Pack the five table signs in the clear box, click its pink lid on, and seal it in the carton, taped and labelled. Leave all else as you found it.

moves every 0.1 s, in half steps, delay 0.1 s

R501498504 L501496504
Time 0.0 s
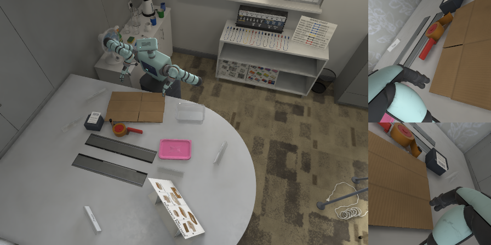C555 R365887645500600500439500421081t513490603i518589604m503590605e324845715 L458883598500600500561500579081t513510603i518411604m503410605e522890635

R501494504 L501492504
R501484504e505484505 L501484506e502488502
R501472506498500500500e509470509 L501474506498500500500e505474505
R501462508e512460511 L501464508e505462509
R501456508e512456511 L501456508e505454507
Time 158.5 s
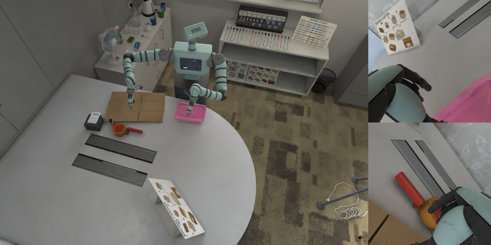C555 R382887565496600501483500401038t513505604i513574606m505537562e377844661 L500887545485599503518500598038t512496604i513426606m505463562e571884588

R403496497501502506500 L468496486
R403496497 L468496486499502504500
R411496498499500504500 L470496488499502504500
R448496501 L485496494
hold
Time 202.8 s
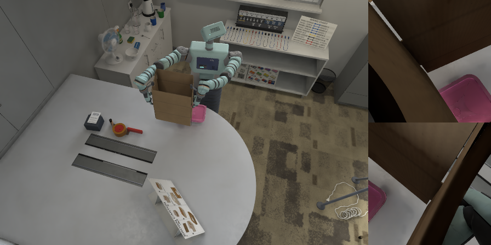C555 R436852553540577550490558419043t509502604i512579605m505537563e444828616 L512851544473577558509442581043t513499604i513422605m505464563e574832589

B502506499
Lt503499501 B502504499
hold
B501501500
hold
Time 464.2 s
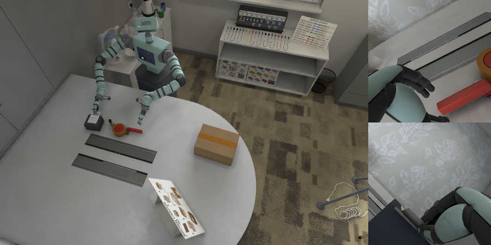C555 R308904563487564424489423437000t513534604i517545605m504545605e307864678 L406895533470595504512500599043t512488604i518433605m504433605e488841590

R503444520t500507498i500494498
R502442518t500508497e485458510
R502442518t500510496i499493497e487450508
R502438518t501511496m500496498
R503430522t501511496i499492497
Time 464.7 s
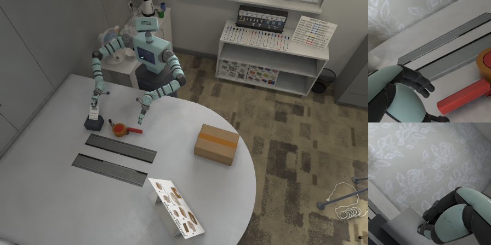C555 R308890567487564424490423437000t513534603i518543605m504544605e302853682 L406894534470595504512500599043t512488604i518433605m504433605e488841590

R506424529t501512495i499491496
R507416535e486432532
R505418538
R504448526
hold
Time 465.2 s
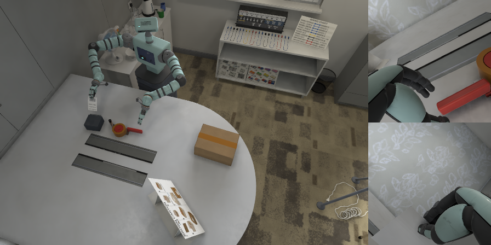C555 R310868575487564424490423437000t513535603i517543605m504544605e298835691 L406894534470595504512500599043t512488604i518433605m504433605e488841590

hold
hold
hold
hold
R501496504
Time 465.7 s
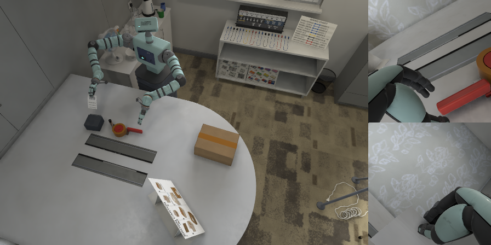C555 R310868575487564424490423437000t513535603i517543605m504544605e298835691 L406894533470595504512500599043t512488604i518433605m504433605e488841590

hold
hold
R500496502
hold
R502496502500498498500 L499494504t500497500i500503500m500503500
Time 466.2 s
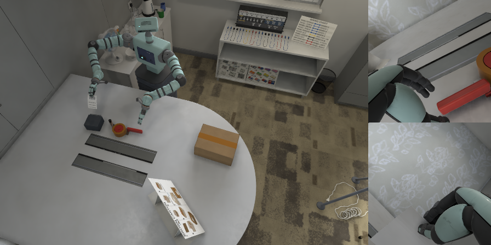C555 R310867575487564424490423437000t513535603i517543605m504544605e298835691 L406894533470595504512500599043t512488604i518433605m504433605e488841590

R517494508500486498500 L490480517498504500500t500495500i500505500m500505500e494486499
R532490512498472500500 L480466531498510498500i500505500
R538490515498466498500 L477460537498512498500t501493499i500504499m500502499
R538492515498466498500 L477460537498512498500t500499500i500501500m500501500
R540490513498466498500 L475460536498512498500t501496500i500503500m500502500
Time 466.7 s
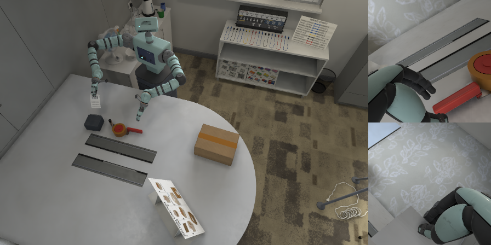C555 R317866577504563423502423437000t513535603i517543605m503544605e296840695 L402888539471596504519502598031t513482604i518439605m504438605e488837590

R540490511498464498500 L476462533498512498500t500502500i500500501m499500500
R542492510498464498500 L476462533498514498500
R538492511498466500500 L476462533498512498500t500502500m500499500
R536492513498466500500e519602491 L477460535498512498500
R538492513498466498500e526588482 L477460535498512498500
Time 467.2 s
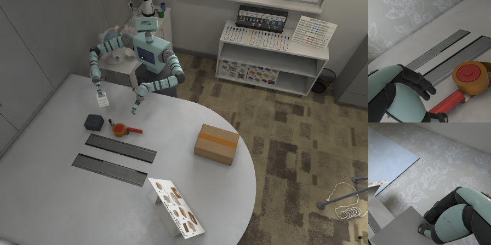C555 R328864579526562426520422441000t513535603i517543605m503544605e295856696 L396879547473596505529503596032t513483604i518439606m503438605e486833590

R538490513497466496500 L477460535498512498500
R542490510498466498500 L479462535498512498500
R542490508498466498500 L479460535498512498500
R542490510498466498500 L478460533498512498500
R542490510498466498500 L476462533498512498500
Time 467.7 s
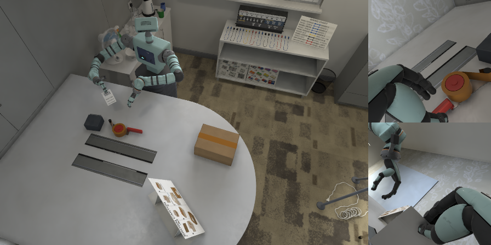C555 R340863582551561439538421453000t513535603i517543605m503544605e302870688 L388867558475597506541505591032t513483604i518438606m504438605e482828591

R540490509498466498500 L477462535498512498500
R540488509498466498500 L477460535498512498500
R538490511498470500500 L478462533498512500500
R523492509500482500500 L487478522500508500500
R509496505500494500500 L497492508
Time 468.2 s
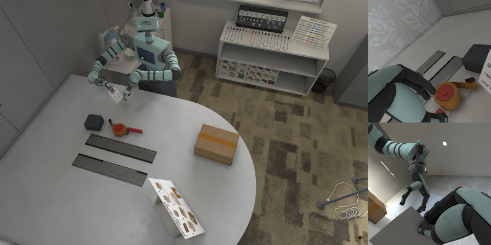C555 R351861585568559456549419468000t513535603i517543605m503544605e307868680 L382858566477597506551507586032t513483604i518438606m504438605e478824591

L501496504
hold
hold
Rt500512495i500490495 B498504500
B494511501
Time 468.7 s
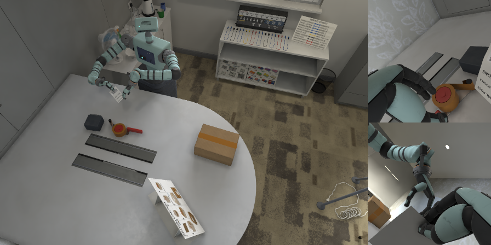C555 R352861585568559457550419468000t513535603i517543605m503544605e308868680 L382858566477597507552506585032t513483604i518438606m504438605e478824591

B489520502
B485528503
B482535504
R516494500 B478541505
B475547506
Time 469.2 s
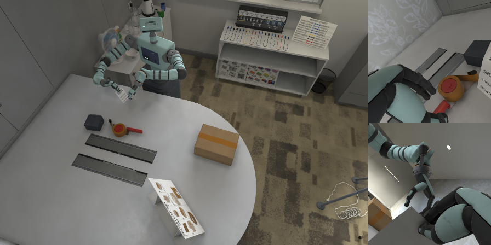C555 R369861583569559458550419469000t512535603i517543604m503544605e327868677 L400858565477597506551506586032t513483604i518438606m504438605e500824590

B472551506
B470554506
B469557506
B469559507
B468559507
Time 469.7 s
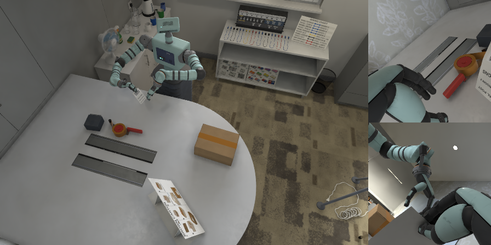C555 R402861580570559459551419470000t512535603i517543604m503544605e355868674 L433858563477597506549506587032t513483604i518438606m504438605e529824590

B468558506
B470556506
B472553506
B474549506
B477543505
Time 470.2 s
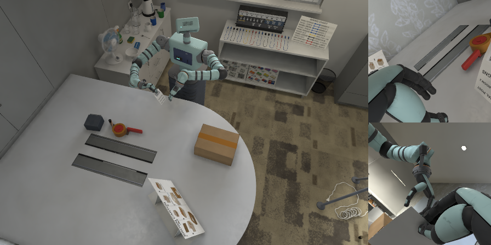C555 R446860577571559461552419471000t512535603i517543604m503544605e398868669 L477858561477597505546506588032t513483604i518438606m504438605e574824591

B480537504
Ri500491496 B484530503
B488522503
B492515502
Ri498493497 B497507501
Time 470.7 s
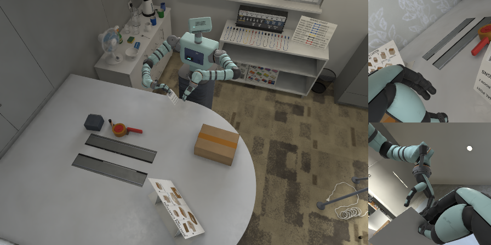C555 R467860576571559462552419472000t513535603i519542604m503544605e416868668 L498858560477597505545506589032t513483604i518438606m504438605e592824591

B501505500
B503510501
Rt501511496i500490496 B506518502
B509527503
B511535505
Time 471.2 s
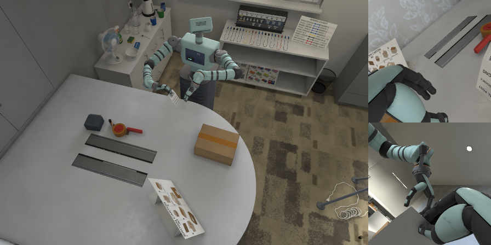C555 R469861573572558462552419473000t513535603i518542605m503544605e422868661 L501857557478597504545506589032t513483604i518438606m504438605e600824586

Rt501512495i498494497 B513542506
B515549506
B517554507
Ri499492496 B519558507
B520561507
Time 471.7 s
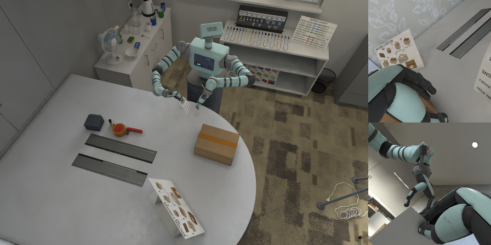C555 R495861551572559464553419474000t513535603i518543605m503544605e444868638 L527858536477597504542506590032t513483604i518438606m504438605e623824567

B520564508
B520565509
B520565509
B519562508
B518560507
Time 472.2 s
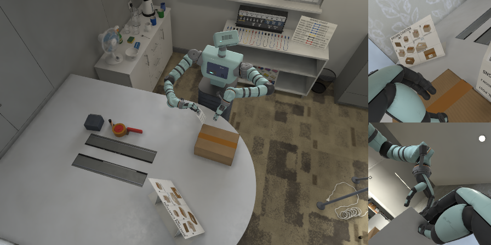C555 R526861523573559467554419475000t513535603i518543604m503544605e472868609 L559858509477597504540506592032t513483604i518438606m504438605e654824544

B518557507
B516551507
B514545506
B512539505
B510531504
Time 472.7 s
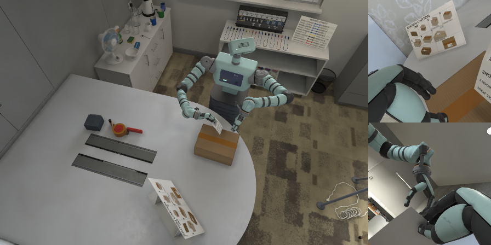C555 R552861502574559469554419477000t513535603i518543604m503544605e494868588 L585858488476597503537506593032t513483604i518438606m504438605e677824527

B507523503
B505515501
hold
hold
hold
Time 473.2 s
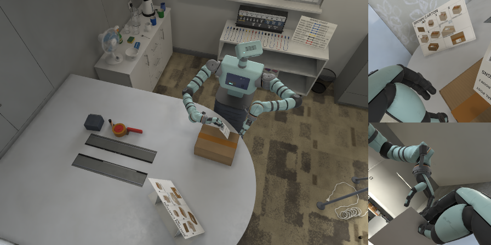C555 R560861495574559469555420477000t513535603i518543604m503544605e500868583 L593858482476597503537506593032t513483604i518438606m504438605e683824523

hold
hold
hold
hold
hold
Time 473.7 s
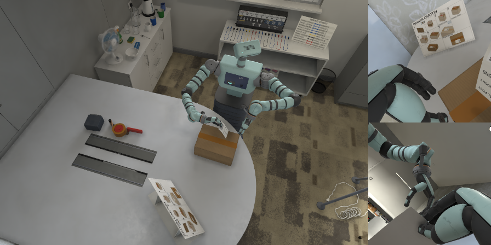C555 R559861496575559469554419477000t513535603i518543604m503544605e500868582 L592858483477597503537506593032t513483604i518438606m504438605e683824523

hold
hold
R518530514498496498500 L497524525498496500500
R535560519498494498500 L499550540498494500500
R523562519500494500500 L503546534500494500500
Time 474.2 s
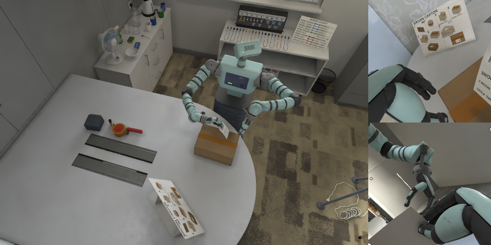C555 R562866497576558470554419479000t513535603i518543604m503544605e502873583 L592862486476597502535507593032t513483604i518438606m504438605e684825523

R502552518 L501528522
R484542514501498504500 L492522515
R470536514503498506500 L482524513
R468530514503500506500 L470534514
R472526514503500508500 L460546518
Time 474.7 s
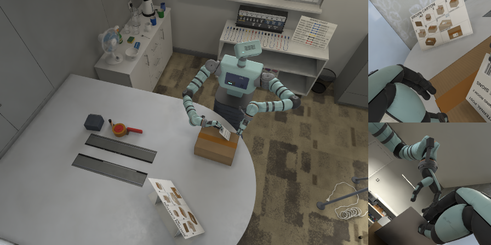C555 R560879501575561473557421479000t513535603i518543604m503544605e500877587 L590871490476597501533507594032t513483604i518438606m504438605e681829521

R477524511503500508500t502511496 L456548520
R481522511503500508500 L456544520
R483522510 L460536518
R485520510501500506500 L462530517
R487520508 L468524516
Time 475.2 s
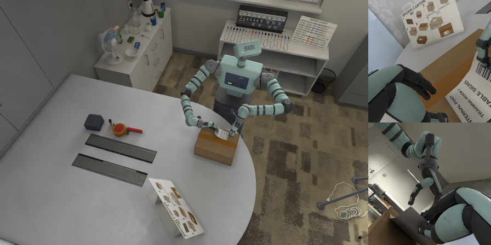C555 R554886503571565474561424477000t513535603i518543604m503544605e498878589 L579883494477597502533506594032t513483604i518438606m504438605e672834517

R491518507 L476520513
R495508507 L487512508
hold
L501496504
hold
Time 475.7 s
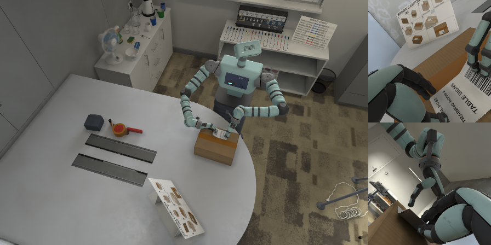C555 R552890504570567474563425477000t513534604i518542604m503544605e497879590 L573888496477597501533507594032t513483604i518438606m504438605e666837516

hold
hold
hold
L502498502
hold
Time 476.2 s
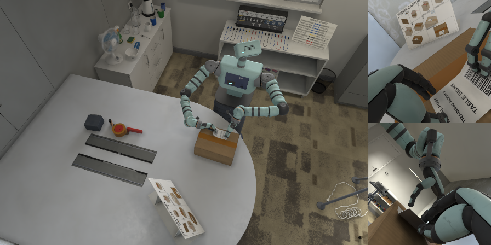C555 R552890504570567474563426477000t513534604i518542604m503544605e497879590 L573888496476597501533507594032t513483604i518438606m504438605e666837516

hold
hold
L499508506
L497518508
L497518508
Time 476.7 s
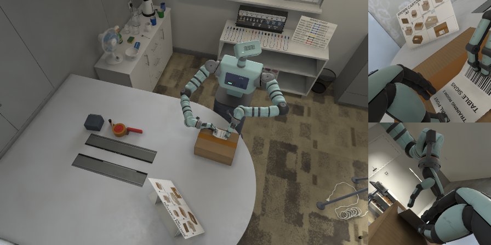C555 R552890504570567474563426477000t513534604i518542604m503544605e497879590 L573890497476597501533507594032t513483604i518438606m504438605e665839515

L497514506
L489506508
Rt502509497i499494498m500497499 L479504511
Rt501503499i500498499m500499499 L481504509
Rt500499500i500501500m500501500 Lt502501501
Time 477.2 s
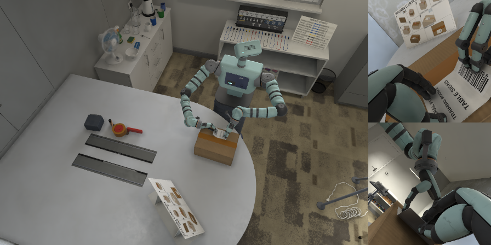C555 R552890504570567474563426477000t513534604i518543605m503544605e497879590 L570892498476597502533506594031t511482604i518438606m504438605e662840515

Rt500499500i500501500m500502500
Rt500498500i500502500m500502500 Lt503502501
Rt500497500i500503500m500503500 Lt504502501
Rt500494500i500507500m500507500
Rt500492500i500507500m500507500 Lt505502501
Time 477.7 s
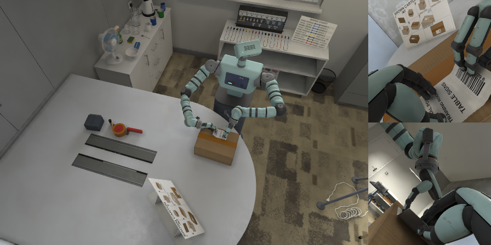C555 R552890504570567474563426477003t513531604i518546604m503547605e497879590 L570892498477597502533506594031t510482604i518438606m504438605e662840515

Rt500492500i500506501 L498504502498498500500
Rt500493500 Lt505503501
R494498503 L497504505t505503501
R485496506
R473496510i499501500
